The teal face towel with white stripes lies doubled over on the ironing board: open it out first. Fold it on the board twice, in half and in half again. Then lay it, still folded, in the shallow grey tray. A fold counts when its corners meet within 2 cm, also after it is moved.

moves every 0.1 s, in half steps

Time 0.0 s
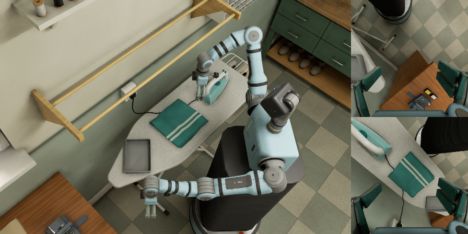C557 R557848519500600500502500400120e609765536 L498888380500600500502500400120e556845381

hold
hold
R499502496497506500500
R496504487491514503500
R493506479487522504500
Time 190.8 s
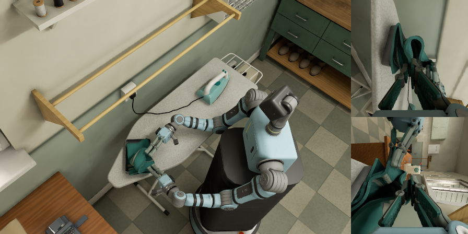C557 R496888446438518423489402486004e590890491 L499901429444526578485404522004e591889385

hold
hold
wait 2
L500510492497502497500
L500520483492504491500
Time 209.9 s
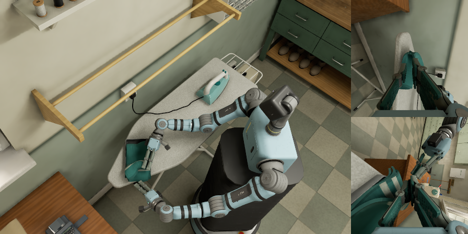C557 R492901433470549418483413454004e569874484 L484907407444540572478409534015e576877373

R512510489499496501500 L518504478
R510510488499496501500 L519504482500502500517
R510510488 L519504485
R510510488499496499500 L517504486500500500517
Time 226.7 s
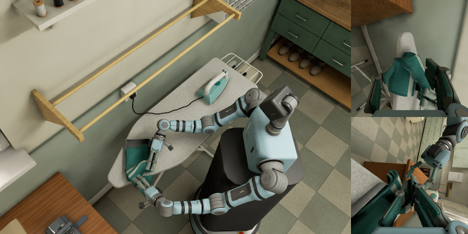C557 R497901431474547416486412455004e572877483 L484908410442546567475412539075e576878376

L521510508
hold
hold
hold
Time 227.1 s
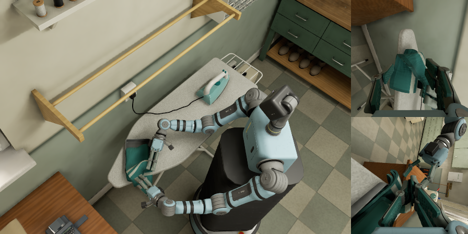C557 R498901432474547416486412455004e573877484 L486909411442546567475412539075e579881377

hold
hold
hold
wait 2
R503498503501502501500 L500510511500500500512
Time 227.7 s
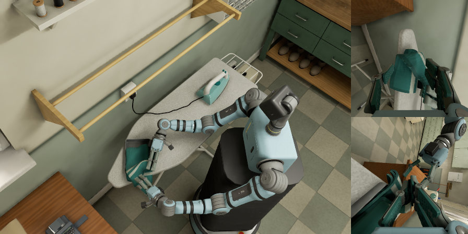C557 R498901432474547416486412455004e573877484 L486909411442546567475412539075e579881376

R506498503 L498518521501500499524
R507500504 L498520527503500500500
R507500504 L497518525501500501520
R507500504 L497518525
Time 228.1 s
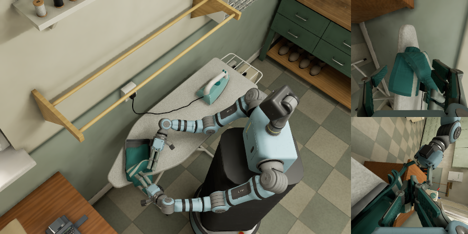C557 R499901433473547416486412455004e574879484 L485913416443545568475411538107e578880379

R506498503 L495514524500500500504
R504500502 L495510521
L494504520
L494502520
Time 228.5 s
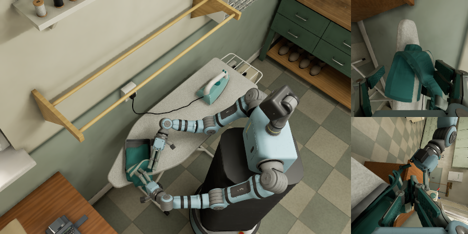C557 R499901433473547416486412455004e575880484 L484915421443545568475411538110e576879382

L494500520500500500504
L495500518
L497498517500500500491
L500492506
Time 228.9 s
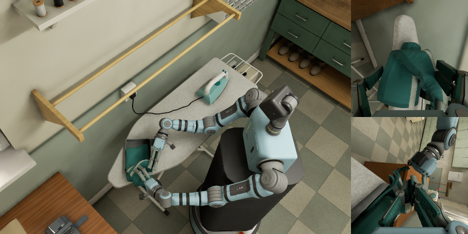C557 R499901433473547416486412455004e575880484 L483915425443545568475411538112e575877385

L504486493500500500482
L509484480
L510484476500500500490
L509482475500500500490
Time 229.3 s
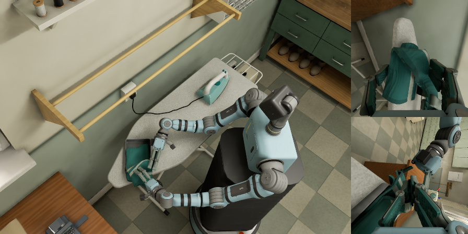C557 R499901433473547416486412455004e575880484 L484912422443546568475411538089e577879383

L509484475500500500475
L509486475
L509488475501500501471
L509490475
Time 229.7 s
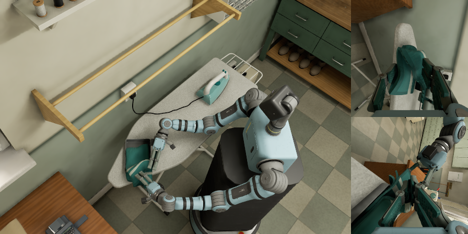C557 R499901433473547416486412455004e575880484 L486910416442545568475411538055e579881380

L508492476500502500474
L506494480
L506498483500500500473
L506504486
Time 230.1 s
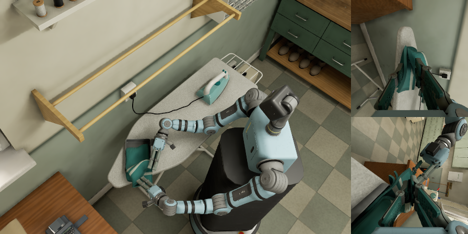C557 R499901433473547416486412455004e575880484 L487908412443546568475411538021e580882377

L505506487500500500479
L503508492
L502508496
hold
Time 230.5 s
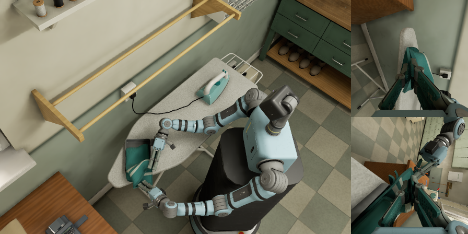C557 R499901433473547416486412455004e575880484 L488910410443545568475411538003e581882375

L500500500
hold
hold
hold
R498476510496500501500 L500474511506504500500
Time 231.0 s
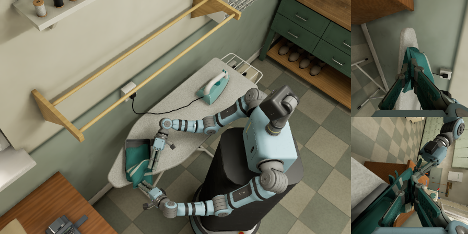C557 R500901433473547416486412455004e575880484 L488910410443545568475411538003e581882375

R495452521494502503500 L498450524510510502500
R492440527491502503500 L496440531511512503500
R494440528491500503500 L495438532513512505500
R495442530491500503500 L496440534511512503500
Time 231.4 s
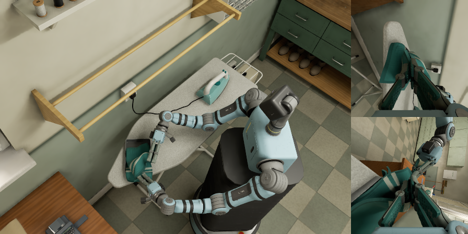C557 R498889439471542414487409460004e574879488 L487897416448539576480408533003e578880376

R495444530491502503500 L498442535511512503500
R496446534491502503500 L498444538511512503500
R496448537490502504500 L496444540511512503500
R496448537490504504500 L496446540508512503500
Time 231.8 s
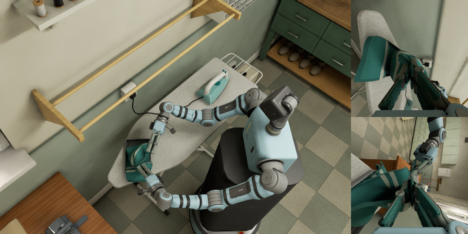C557 R497879445469537413488407465004e572877495 L486887423453533582483406528003e573876379

R495448538491504503500 L498446541508512503500
R496448540491502503500 L498444541508512503500
R496450540490502504500 L496444540510512504500
R498450541490504504500 L496446542510510504500
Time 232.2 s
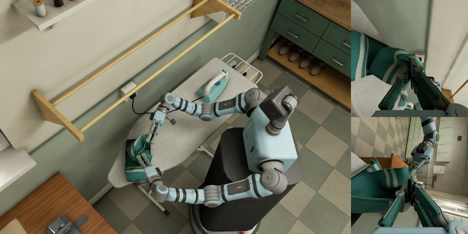C557 R496867454466530411490405472004e571874502 L485875433460527588488404524003e568870382

R498450541491504503500 L497450544510510502500
R497452544491502503500 L499450545507510502500
R499454545491502503500 L497450547508508503500
R499456548493504504500 L497452549508506503500
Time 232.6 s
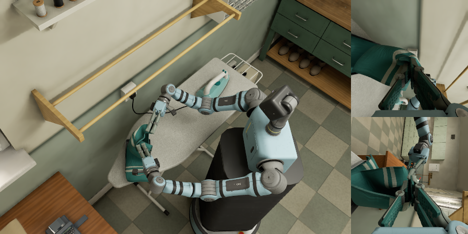C557 R496857463463525411490403477004e570871510 L485865442466521592490402519003e564864387

R499458548493504504500 L496452551508506503500
R499458548493504504500 L499452551506506503500
R497458549493504501500 L499454551506506503500
R497458549494504503500 L497454549508506503500
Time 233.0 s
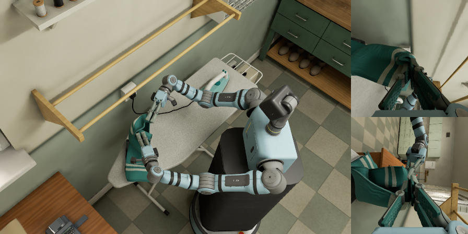C557 R496850472460521411492402481004e571867518 L484856452469517594492402516003e561858393

R499460545494502503500 L497456547508506503500
R499474528494502503500 L498470530
hold
hold
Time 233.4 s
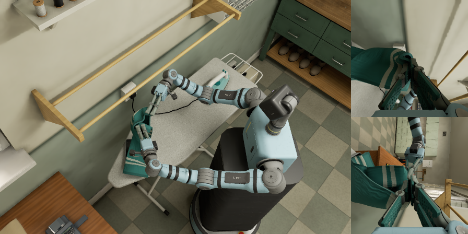C557 R495844479459517410493401484004e571864522 L484850459472514595494401513003e559852396

hold
hold
hold
hold
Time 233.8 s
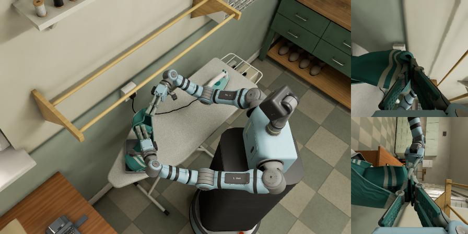C557 R495844479459517410493401484004e571864522 L484850458472514595494401513003e559852396

L501500499501502501500
L501500499
hold
hold
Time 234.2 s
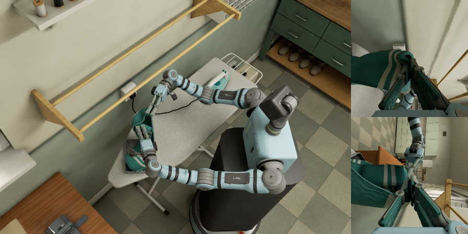C557 R495844479459517410493401484004e571864522 L484851458472513595494401512003e559852395

hold
R501498501
hold
hold
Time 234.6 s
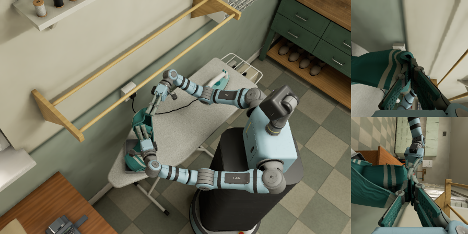C557 R495844479459517410493401484004e571864522 L484851458472513595495401512003e559852395

hold
hold
hold
hold
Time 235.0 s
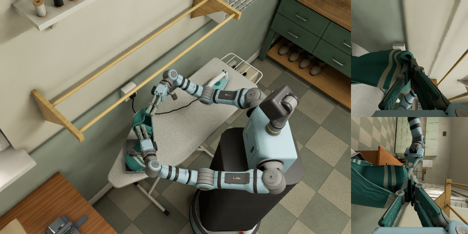C557 R495844479459517410493401484004e571864522 L484851458472513595495401512003e559852395

hold
hold
hold
hold
hold
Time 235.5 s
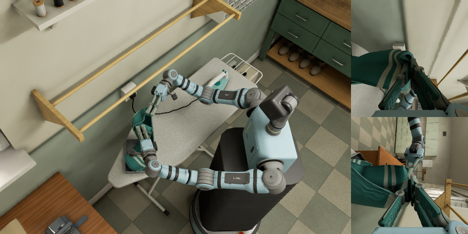C557 R495844479459517410493401484004e571864522 L484851458472513595495401512003e559852395

hold
hold
hold
R490500498500504500500 L493496498500492500500
R477500497501508501500 L483492497500486500500
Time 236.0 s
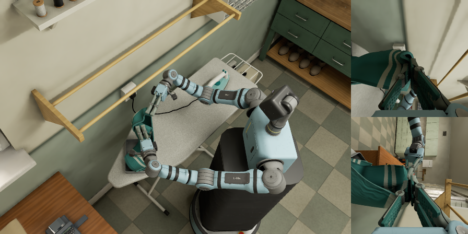C557 R495844479458517411493401484004e571864522 L483850458471514595494401512003e559852396

R472500496501510501500 L479490495500482500500
R470500498500510500500 L479490495501482501500
R472498496500512500500 L479492495501482501500
R473498498501512501500 L480492497500482500500
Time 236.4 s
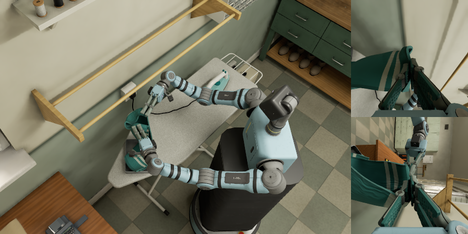C557 R489844478452517414492402485004e568863519 L479848457459514590493401512003e560854397

R473500498501512501500 L480492497500482500500
R473500498500512500500 L477490497501482501500
R473498498500512500500 L477490497501482501500
R472498496501510501500 L479490495500482500500
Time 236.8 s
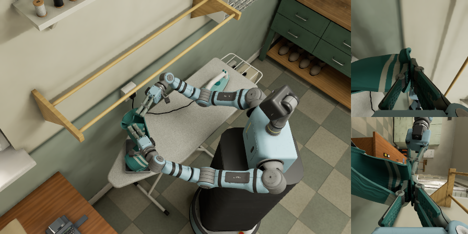C557 R483844478445518418491402485004e567862517 L474847456449514585492401511003e561855399

R470500498501510501500 L480490497500482500500
R473500498500510500500 L480492497500484500500
R484500498500508500500 L487494498500490503500
hold
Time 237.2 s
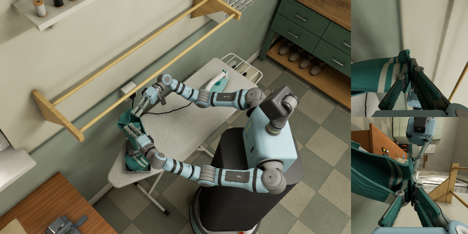C557 R478844477441518421490402485004e565861514 L471845456441514579490401510003e562855401

L501498499500498500500
hold
hold
L500500500
